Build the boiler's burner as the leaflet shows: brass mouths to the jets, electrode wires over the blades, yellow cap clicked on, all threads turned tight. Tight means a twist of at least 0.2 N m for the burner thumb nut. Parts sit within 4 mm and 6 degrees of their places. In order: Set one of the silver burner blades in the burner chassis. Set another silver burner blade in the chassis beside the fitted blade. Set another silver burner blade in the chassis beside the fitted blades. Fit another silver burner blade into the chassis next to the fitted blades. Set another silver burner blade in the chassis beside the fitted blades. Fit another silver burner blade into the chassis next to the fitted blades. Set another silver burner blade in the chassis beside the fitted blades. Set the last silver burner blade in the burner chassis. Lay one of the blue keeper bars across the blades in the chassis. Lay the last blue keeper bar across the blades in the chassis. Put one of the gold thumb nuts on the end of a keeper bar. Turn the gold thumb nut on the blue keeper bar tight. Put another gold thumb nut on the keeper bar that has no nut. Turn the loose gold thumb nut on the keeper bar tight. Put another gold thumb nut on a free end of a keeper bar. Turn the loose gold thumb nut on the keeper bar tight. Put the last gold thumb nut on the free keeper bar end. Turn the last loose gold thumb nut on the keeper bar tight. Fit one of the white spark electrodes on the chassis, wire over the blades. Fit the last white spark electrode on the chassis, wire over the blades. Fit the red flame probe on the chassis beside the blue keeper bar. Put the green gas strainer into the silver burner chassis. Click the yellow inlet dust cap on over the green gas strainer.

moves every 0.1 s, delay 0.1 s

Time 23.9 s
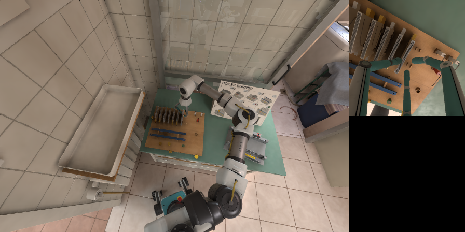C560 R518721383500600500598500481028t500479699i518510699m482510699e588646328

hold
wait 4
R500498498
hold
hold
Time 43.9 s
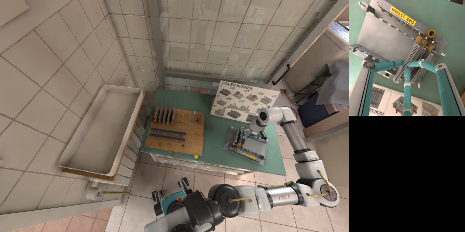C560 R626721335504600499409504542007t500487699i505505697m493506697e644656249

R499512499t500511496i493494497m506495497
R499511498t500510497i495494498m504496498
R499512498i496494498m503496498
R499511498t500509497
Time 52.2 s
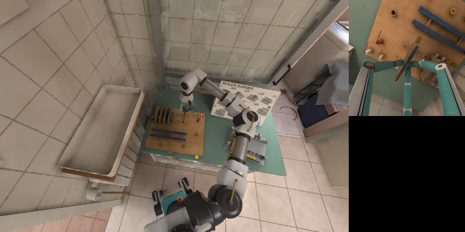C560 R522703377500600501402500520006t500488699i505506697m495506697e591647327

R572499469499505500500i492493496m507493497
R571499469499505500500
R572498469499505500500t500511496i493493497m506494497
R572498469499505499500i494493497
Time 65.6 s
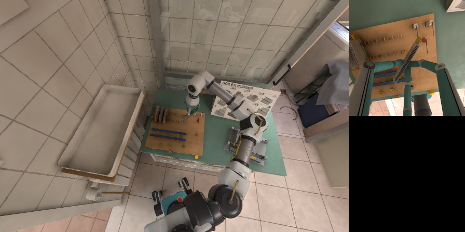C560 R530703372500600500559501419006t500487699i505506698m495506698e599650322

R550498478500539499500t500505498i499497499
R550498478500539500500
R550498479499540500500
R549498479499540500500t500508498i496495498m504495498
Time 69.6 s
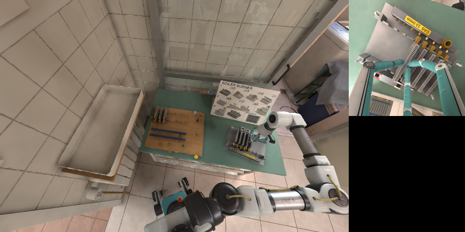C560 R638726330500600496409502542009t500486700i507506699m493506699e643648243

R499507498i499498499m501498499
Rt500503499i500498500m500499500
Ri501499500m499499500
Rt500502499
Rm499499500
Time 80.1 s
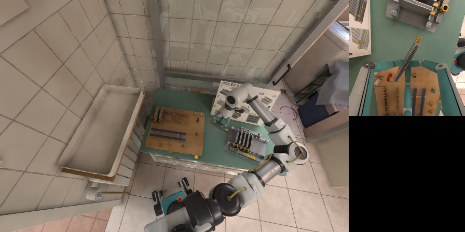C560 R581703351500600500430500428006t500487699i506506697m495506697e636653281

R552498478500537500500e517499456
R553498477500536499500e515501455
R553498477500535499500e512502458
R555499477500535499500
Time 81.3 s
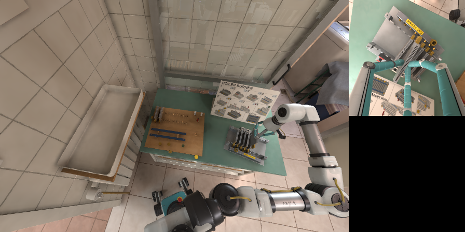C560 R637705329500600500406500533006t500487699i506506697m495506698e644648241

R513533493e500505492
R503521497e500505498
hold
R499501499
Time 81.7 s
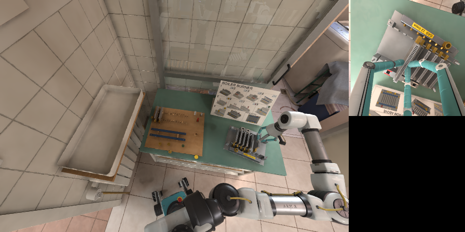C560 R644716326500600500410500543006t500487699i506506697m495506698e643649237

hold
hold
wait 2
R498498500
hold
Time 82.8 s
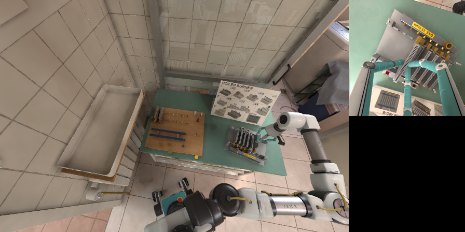C560 R644717327500600500410500543006t500487699i506506697m495506698e644649237

R499511499498500497500
R498512499499500497500
R498512499
R499512499t500510497i497494498m504492497
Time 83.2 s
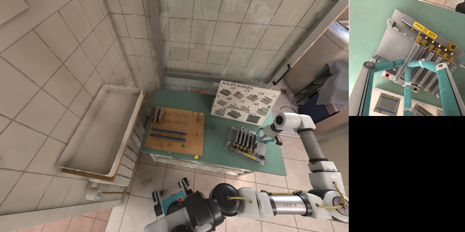C560 R644721326503600498410504543006t500487699i506506697m495506698e644649238

R500512498
R500512498
R499512498
R499510499e501505503
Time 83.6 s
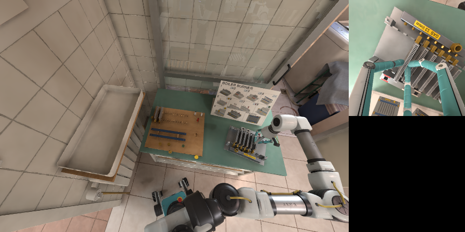C560 R644726326504600498410504543006t500487699i506505697m495505697e644649238

R499507499
hold
hold
hold
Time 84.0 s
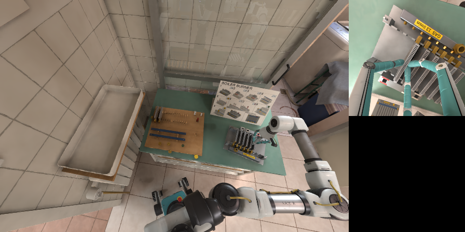C560 R644729327504600498410504543006t500487699i506505697m495505697e643651239

Rt500507498i498496499m502494499
Rt500502499i499499499m501498499
Rt500499500i501500500m499500500
Rt500499500i501501500m499501500
Rt500499500i502501500m498501500
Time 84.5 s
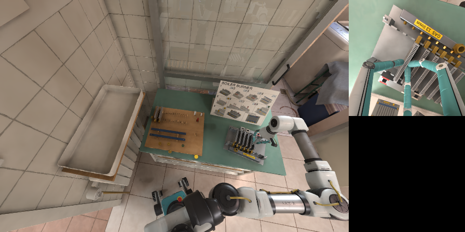C560 R644729327504600498410504543008t500486700i506506697m495506697e644651239

Rt500498500i503501500m497501500
Rt500494500i506503501m493503501
Rt500495500i507503502m492503502
Ri507503502m492503502
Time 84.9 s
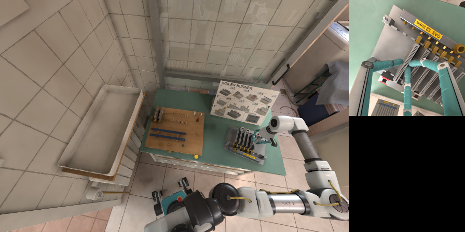C560 R644729327504600498410504543015t500482700i510507697m491507698e644651239

hold
R499497499i504501501m496501501
R498488499i503501501m497501501
R495477501i503501501m497501500
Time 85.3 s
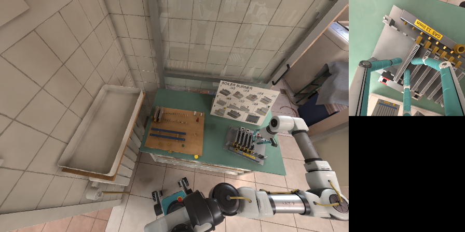C560 R644729327504600498410504543026t500479700i516509699m484509699e643651239

R482467505500499500500i501501500m499501500
R465464512e500500519
R447472519500498500500i499500500m501500500e500503529
R435483524500498500500e499505537
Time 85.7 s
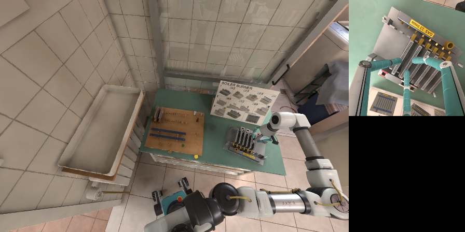C560 R639720329504600498409504542029t500479700i518510700m482511700e643649241

R429492525500498500500e497504544
R427497525500497501500e494504550
R426498526500497501500e492505552
R426499526500497501500
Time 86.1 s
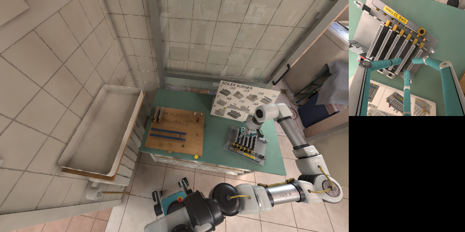C560 R616716337504600498408504540028t500479700i518510700m482510700e643651254

R426499526500497501500
R426499526500496501500
R426499525500496501500
R427499525501496501500
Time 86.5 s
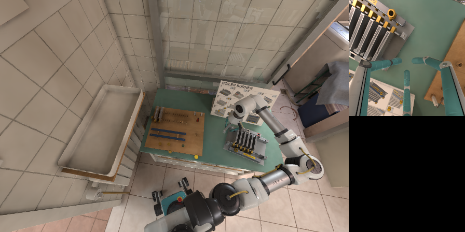C560 R591716347503600498407504536028t500479700i518510700m482510700e638653274

R427498525501496501500
R427498525501496501500
R426498525500496501500e459505557
R426499525500496501500
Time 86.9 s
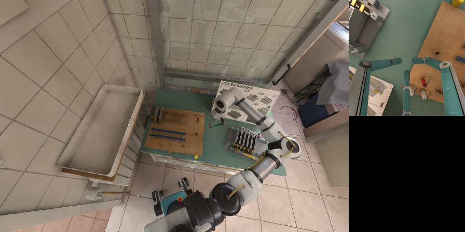C560 R563716357502600499405503531028t500479700i518510700m482510700e624656301

R426498526501496501500
R427499525501496501500
R427499525501496501500
R427498525501496501500
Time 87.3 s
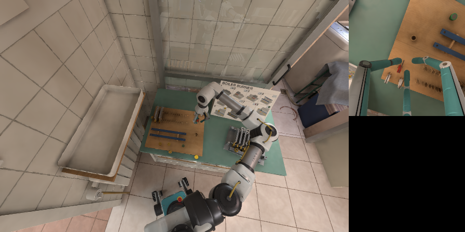C560 R541716365502600498404502527028t500479700i518510700m482510700e611657314

R426498526501497501500
R426498526501497501500
R426499525501497501500e434497529
R427499525502497501500
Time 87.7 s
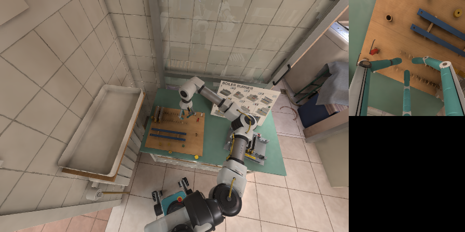C560 R516716374501600498403501523028t500479700i518510700m482510700e589658328

R427498525502497501500
R428499525502497501500
R430502524501497500500
R435506522
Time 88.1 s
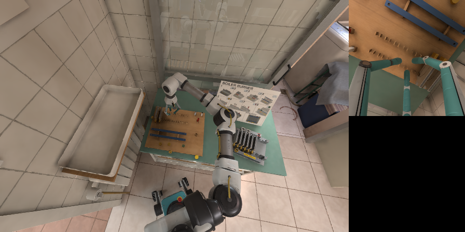C560 R491716383500600499402501519028t500479700i518510700m482510700e565656336

R450511516
R467515510502499501500
R485512505
R494506502
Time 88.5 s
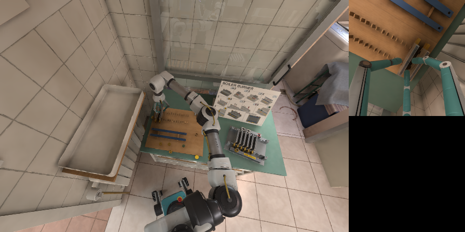C560 R473719390501600499402501517028t500479700i518510700m482510700e544656337

R499501500
hold
R500499498500500500500
R500500498
R500504498
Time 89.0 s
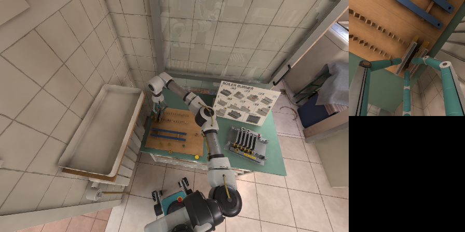C560 R471721391500600500401500517028t500479700i518510700m482510700e543656337

R500509498
R501513498
R501514499
R500514499
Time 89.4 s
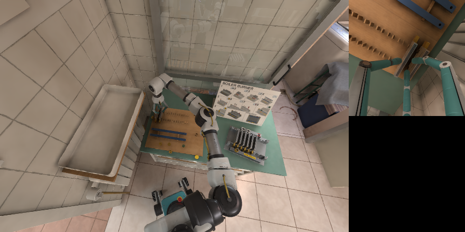C560 R471724391500600500401500517028t500479700i518510700m482510700e543658337

R500513498
R499509498
hold
hold
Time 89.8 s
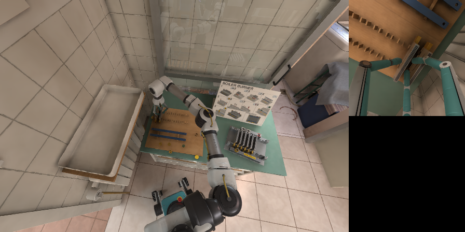C560 R472729391500600500401500517028t500479700i518510700m482510700e543660337

hold
hold
hold
R500499498
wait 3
Rt500503500i497498500m503498500
Rt500506500i495497500m505497500
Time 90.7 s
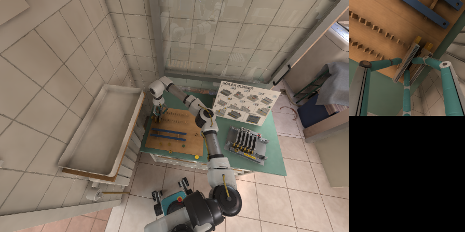C560 R472730391500600500401500517028t500479700i518510700m482510700e543661337

hold
Rt500506500i495497500m505497500
Rt500508497i489494496m511494496
Rt500517494i479488491m521488491
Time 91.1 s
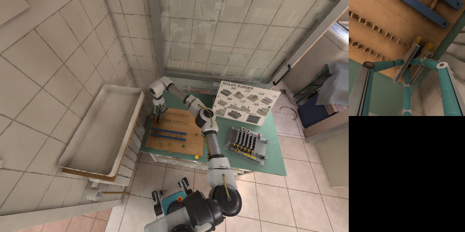C560 R472730391500600500401500517015t500486700i512507700m488507700e543661337

R500498498t500518493i480487491m520487491
R500496498t500516494i489489495m510489495
R500494498t500513495i493490496m507490496
R500491499t500512496i495491497m504491497
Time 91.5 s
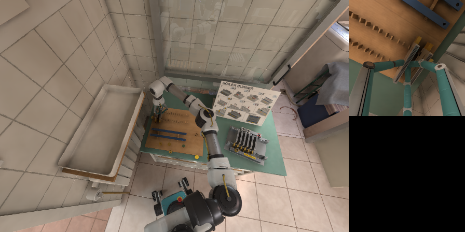C560 R472729390500600500401500517005t500488699i505505698m495505697e544661337

R500489499t500511497i497491498m503491498
R499485499t500510497i498492498m502492498
R499482498t500510497i494494497m506494497
R499475498t500509497i495496498m505496498
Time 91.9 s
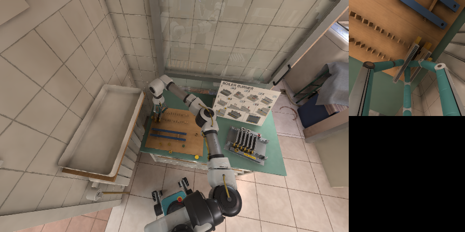C560 R472726391500600500401500517006t500487699i505505698m495505698e544659337

R501468498t500508497i496496498m503496498
R505454497t500507498i497496499
R514445493i498496499m502496499
R533450486i497495498m503496498
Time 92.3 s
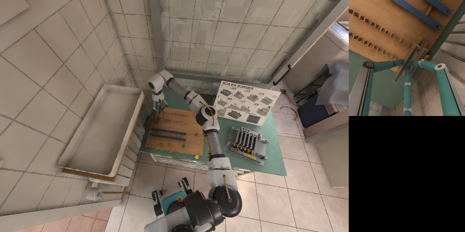C560 R473714390500600500401500517006t500487699i505506698m495506698e544654337

R553464478500501500500
R568482474499502500500i497496498m503496499
R574492471499503500500
R575497470499503500500
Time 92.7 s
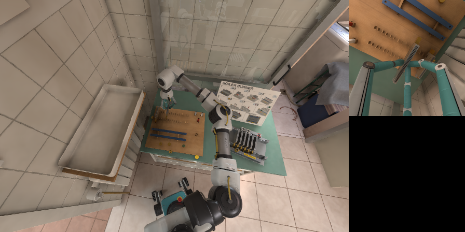C560 R491703384500600500402499518007t500487699i505506698m495506698e561650336

R575499470499503499500
R575499470499503499500
R574499470499503499500t500506498i498496499m502496499
R574498470500504500500
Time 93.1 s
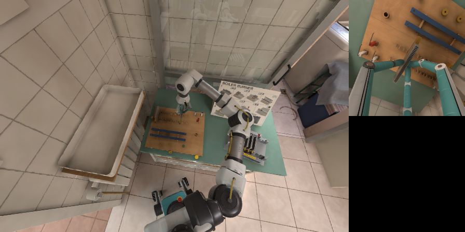C560 R516703374500600500402500522007t500487699i505506698m495506698e587652329

R574498470499504500500i499497499
R574498470499504500500m501497499
R574498470499504499500
R574498470499504499500
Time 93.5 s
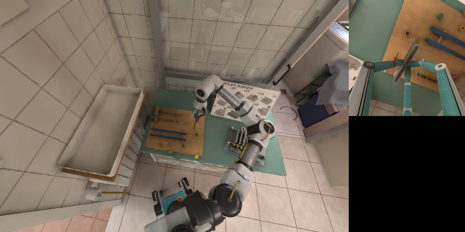C560 R542703364499600500404499526007t500487699i506506698m495506698e609654316

R575498470500504499500i498496499m502496499
R574498471500504500500t500507498i497496499
R574498470500504500500m503496498
R574498470499504500500
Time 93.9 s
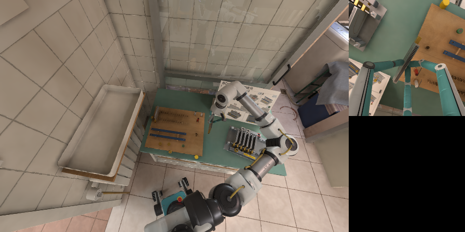C560 R568703354499600501405499531007t500487699i505506698m495506698e627654296

R574499470499504499500t500506498i498496499m502496499
R574498471499504499500m501497499e526497437
R574498470500504499500i499497499e521501438
R574498471
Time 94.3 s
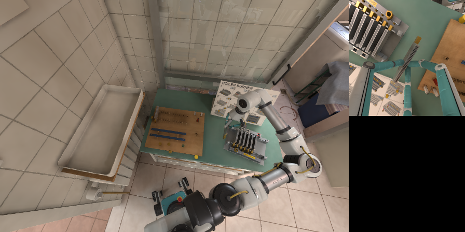C560 R593703345500600500407500536007t500487699i505506698m494506698e638652274

R574499470500503500500
R574499470500503500500i498496498m502496499e508492447
R575499470500504499500t500507498i497495498m503496499e505489449
R575499470500503499500m503495498e502481453
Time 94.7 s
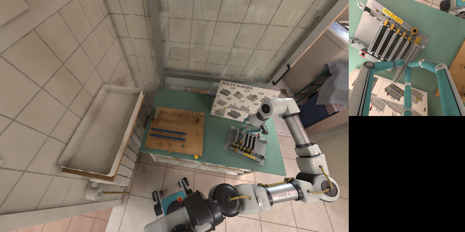C560 R619703335499600500408499539007t500487699i506506698m495506698e643652254

R573502471500503499500t500508497i496495498m504495498e500482459
R565514474
R553528478
R533536486500501499500t500509498i495495498
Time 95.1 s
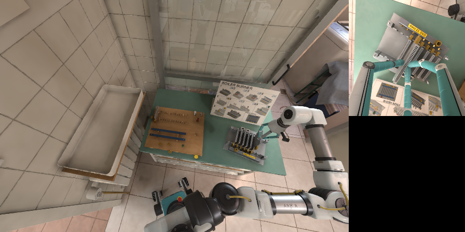C560 R643706327499600500409499542006t500487699i505506698m495506698e643647239

R516534493t500510497i494494497m506494497
R504522497
Rt500509497m505494498
Rt500507497i496495498m503495498
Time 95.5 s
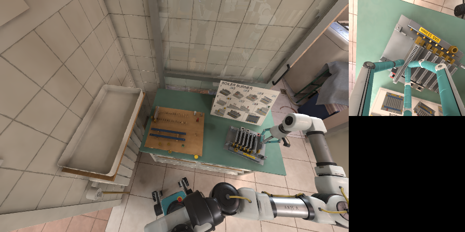C560 R650717324500600500409500543006t500487699i505506698m495506698e643647234

Rt500507498i497495499
Rm502496499
Rt500508498i496495498m504495498
hold
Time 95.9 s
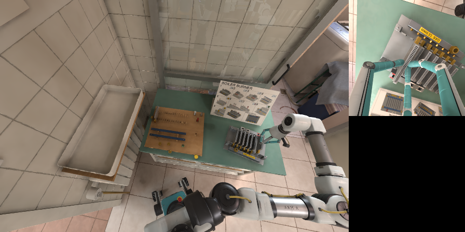C560 R650717324500600500410500543007t500487699i505506698m495506698e643647234

R498498500t500507498i497496498m502495499
Rt500506498i499496499m501496499
Rt500505498i500497499m500497499
hold
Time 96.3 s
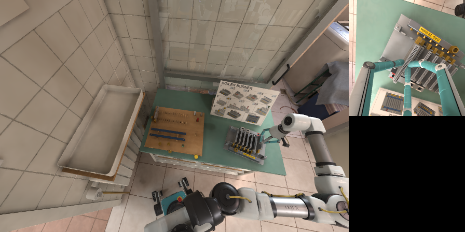C560 R649717324500600500410500543007t500487699i505506698m494506698e643647234

Rm500497500
Rt500508497i496495498m504495498
Rt500511497i492493497m508493497
R499501499i492492496m508493496e500504504
